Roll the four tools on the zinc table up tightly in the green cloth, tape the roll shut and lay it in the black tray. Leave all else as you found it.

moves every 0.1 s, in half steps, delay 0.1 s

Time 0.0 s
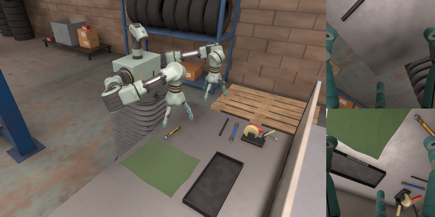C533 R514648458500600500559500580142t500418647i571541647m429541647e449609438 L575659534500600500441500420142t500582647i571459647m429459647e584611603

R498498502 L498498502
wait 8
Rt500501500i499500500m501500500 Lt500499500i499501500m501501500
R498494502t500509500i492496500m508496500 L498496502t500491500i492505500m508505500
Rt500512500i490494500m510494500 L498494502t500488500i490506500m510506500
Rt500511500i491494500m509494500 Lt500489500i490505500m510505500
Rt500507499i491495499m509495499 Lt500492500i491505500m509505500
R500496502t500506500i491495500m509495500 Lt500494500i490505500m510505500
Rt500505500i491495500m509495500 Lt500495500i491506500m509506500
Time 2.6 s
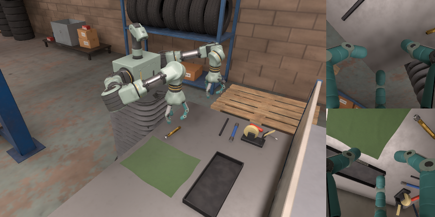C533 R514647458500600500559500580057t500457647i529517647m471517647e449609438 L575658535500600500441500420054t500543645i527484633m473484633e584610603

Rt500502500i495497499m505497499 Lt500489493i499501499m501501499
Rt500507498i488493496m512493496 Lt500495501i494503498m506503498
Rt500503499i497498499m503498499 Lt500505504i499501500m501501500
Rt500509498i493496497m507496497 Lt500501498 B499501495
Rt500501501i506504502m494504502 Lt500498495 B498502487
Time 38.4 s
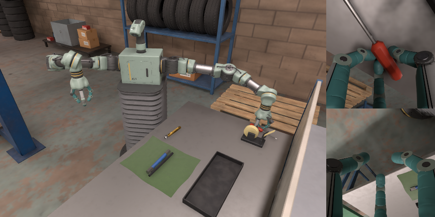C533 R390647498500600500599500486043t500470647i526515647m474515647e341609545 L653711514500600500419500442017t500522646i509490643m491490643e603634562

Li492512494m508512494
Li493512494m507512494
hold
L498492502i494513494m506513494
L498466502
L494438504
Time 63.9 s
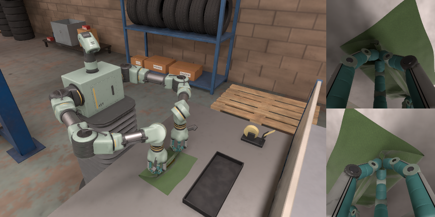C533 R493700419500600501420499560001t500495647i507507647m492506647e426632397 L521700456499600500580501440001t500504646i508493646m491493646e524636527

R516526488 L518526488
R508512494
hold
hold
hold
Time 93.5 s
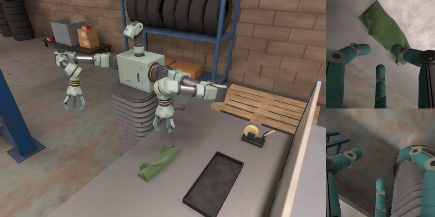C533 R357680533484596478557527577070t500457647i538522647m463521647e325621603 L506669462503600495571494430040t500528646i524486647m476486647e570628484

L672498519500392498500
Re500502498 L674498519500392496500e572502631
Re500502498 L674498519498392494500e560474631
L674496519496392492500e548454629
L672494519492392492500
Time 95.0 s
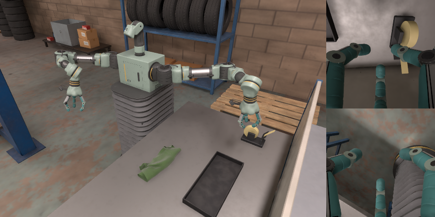C533 R357680532484596478557527578070t500457647i538522647m463521647e325620602 L615670472516599505499495600040t500528646i524486647m476486647e594623538

L622512512490424490500
L618514510488428488500
L608512510490434488500
L594510508490442490500
L560506507494462494500
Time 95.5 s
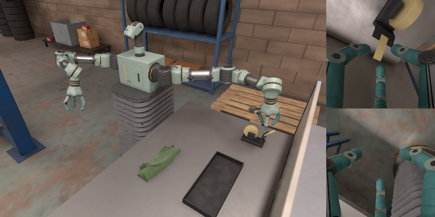C533 R357680532484596478557527578070t500457647i538522647m463521647e325621603 L642673475518598508445504584040t500528646i524486647m476486647e593624529

L530502503
hold
hold
hold
hold
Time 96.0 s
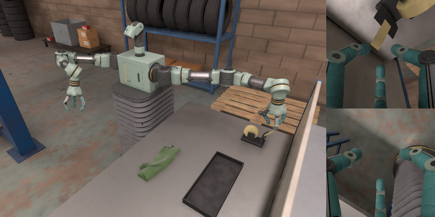C533 R357680532484596478557527578070t500457647i538522647m463521647e325621603 L650674476520598508432507573040t500528646i524486647m476486647e591625523

hold
L498498500
hold
hold
L498496502
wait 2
L504508502488486504500
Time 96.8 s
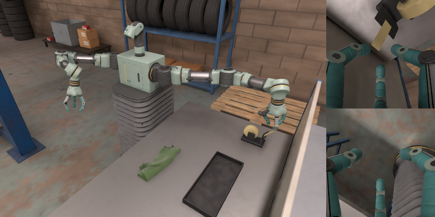C533 R357680532484596478557527578070t500457647i538522647m463521647e325621603 L649674475520598508432507573040t500528646i524486647m476486647e591625523

L510518502476474510500
L514528502468466515500
L512530504470468515500
L506530504480480510500
L502528504
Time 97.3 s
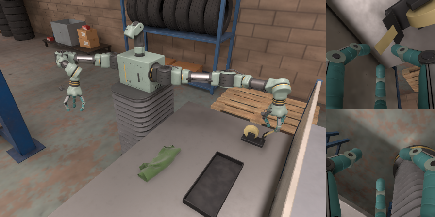C533 R357680532484596478557527578070t500457647i538522647m463521647e325621603 L651678475513599497421512560040t500528646i524486647m476486647e592629523

L498528502
L498526502t500497500i496502500m504502500
L498518502t500496500m504503500
Lt500496500i496502500m504503500
Lt500496500i496503500m505503500
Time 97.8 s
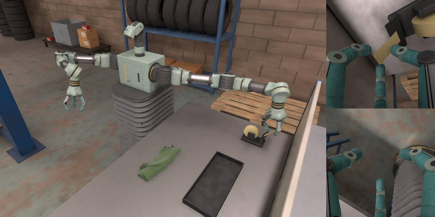C533 R357680532484596478557527578070t500457647i538522647m463521647e325621603 L651685475510599493418513556035t500526646i522487647m478487647e592633525

Lt500496500i496503500m505502500
Lt500496500i495503500m505502500
Lt500496500i495502500m505503500
Lt500496500i495502500m505503500
Lt500496501i495503500m505503500
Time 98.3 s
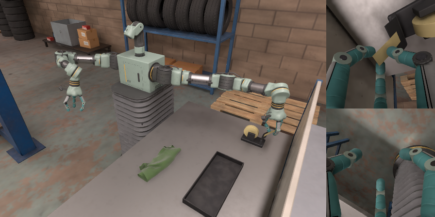C533 R357680532484596478557527578070t500457647i538522647m463521647e325621603 L651685475511599493418513556021t500520646i516491647m485491647e592633525

Lt500496501i495503500m505503500
Lt500495500i495503500m505503500
Lt500494500i495503500m505503500
Lt500494499i495503499m505503499
Lt500493499i494504499m506504499
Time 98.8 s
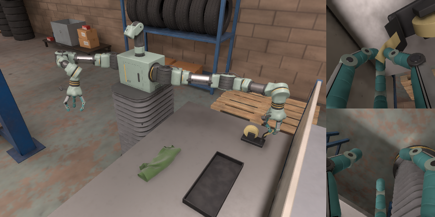C533 R357680532484596478557527578070t500457647i538522647m463521647e325621603 L651685475510599493418513556007t500514648i509495647m491495648e592633525

Lt500497499i494504499m506504499
Lt500497498i494504499m507504499
Lt500495498m505504498
Lt500489496i491505495m509506494
Lt500484493i485508490m515510489
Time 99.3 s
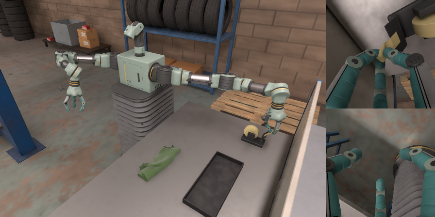C533 R357680532484596478557527578070t500457647i538522647m463521647e325621603 L651685475510599493418512556002t500514648i506497648m495496649e592633525

Lt500481490i481510486m520512485
hold
L500496502
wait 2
L490490510
L482484516
L474476520
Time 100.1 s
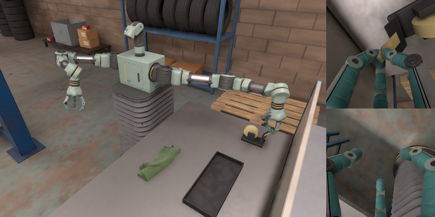C533 R357680532484596478557527578070t500457647i538522647m463521647e325621603 L651685475510599493418512556000t500511648i505498647m495497648e592634525

L474470520498498500500
L476462518
L478452516
L480444514
L484442514
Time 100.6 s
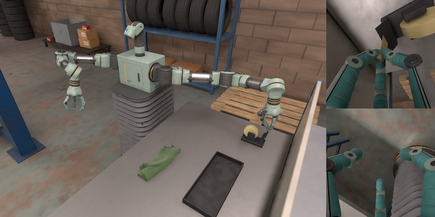C533 R357680532484596478557527578070t500457647i538522647m463521647e325621603 L646679478511599493418513556000t500511647i505498647m495497648e594632535

L486444512
L486448512
L486448512
L486450512
L490462508
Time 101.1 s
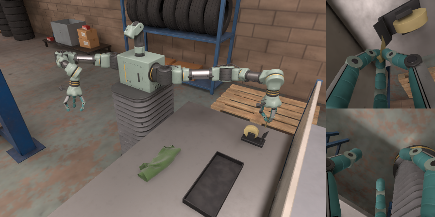C533 R357680532484596478557527578070t500457647i538522647m463521647e325621603 L643668480511599493418513556000t500511647i505498647m495497648e594626539

hold
hold
hold
hold
hold
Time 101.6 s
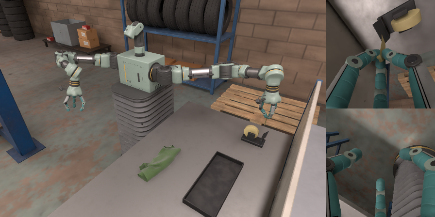C533 R357680532484596478557527578070t500457647i538522647m463521647e325621602 L642664481511599493418513556000t500511647i505498647m495497648e594623540

hold
L500496506
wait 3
L468498491502518500500
L434500475502536498500
L391504458502560498500
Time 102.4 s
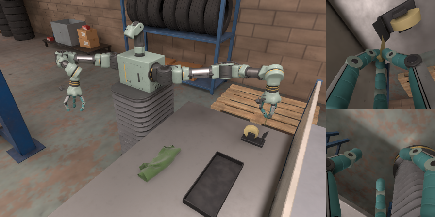C533 R357680532484596478557527578070t500457647i538522647m463521647e325621603 L641664481511599493419513557000t500511647i505498647m495497648e594623540

L365504448502574498500e502518512
L349506443504586498500e502518496
L343506441504588498500
L343506441504590498500
L341508443502590498500t500484492
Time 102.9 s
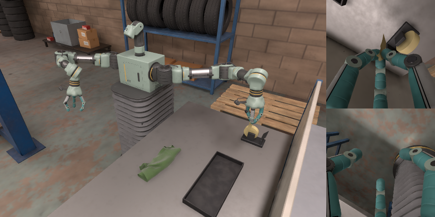C533 R357679532484596478557527577070t500457647i538522647m463521647e325620602 L614665470509599490458513590000t500510647i506498647m495497648e595625542

L339506445502590498500
L337504449500588496500
L337502453500588496500e489502428
L337502455498588494500e487506424
L337504459498588494500e481506412
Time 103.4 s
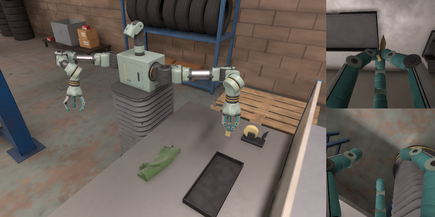C533 R357680532484596478557527578070t500457647i538522647m463521647e325620602 L581667458505599487522511597000t500510647i506498647m496497648e594625532

L335502463498588492500e474506402
L335502465498588492500e468504397
L335502467496588494500
L335502469496588494500
L334504473496590494500
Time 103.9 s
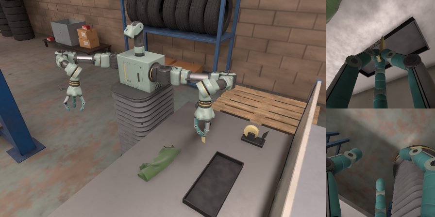C533 R357680532484596478557527578070t500457647i538522647m463521647e325621602 L546668450501599484576509564000t500510647i506498647m496496648e588626512

L332504481498590492500
L332506489496590492500
L330506497494590492500
L330506503492590490500
L330506511490588488500
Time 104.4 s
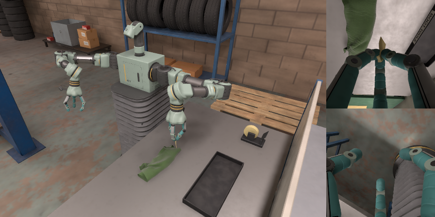C533 R357680532484596478557527578070t500457647i538522647m463521647e325621602 L511670445496598483600505504000t500510647i506498647m496496648e573628488

L332508519490588488500
L334510527490588488500
L335510531490588490500e363504416
L337510539490588488500
L337510545490588488500
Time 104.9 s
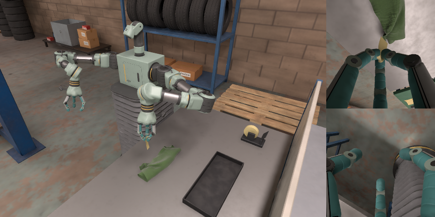C533 R357680532484596478557527578070t500457647i538522647m463521647e325621603 L475672448493598480582495443000t500510647i506498647m496496648e547632466

L341510555488588488500
L343512563488588488500
L347516573486588488500
L351516579486588486500
L357518588484586486500
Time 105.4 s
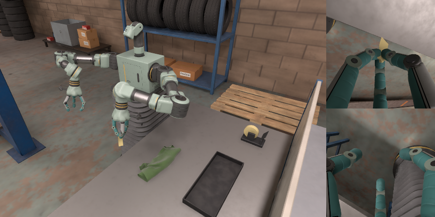C533 R357680532484596478557527578070t500457647i538522647m463521647e325621603 L441675459488597478530483406000t500510647i506498647m496496648e515630456

L362516592484586486500
L364518598484586486500
L370516596484582486500
L385516586486572488500
L407512570488560490500
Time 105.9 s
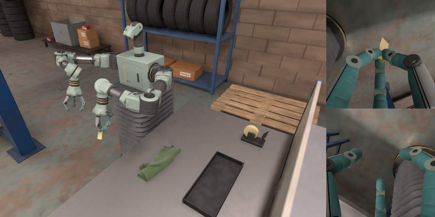C533 R357680533484596478557527578070t500457647i538522647m463521647e325621603 L411680478484596476468472410000t500510647i506498647m496496648e481627458

L443506543494538494500
hold
hold
L504498500500500502500
hold
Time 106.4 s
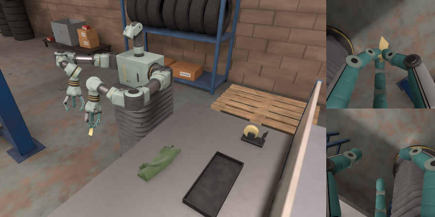C533 R356680533484596478557527577070t500457647i538522647m463521647e325621603 L398682488482595475443470424000t500510647i506498647m496496648e467625463

hold
hold
B501499503
B503496509
B505493518
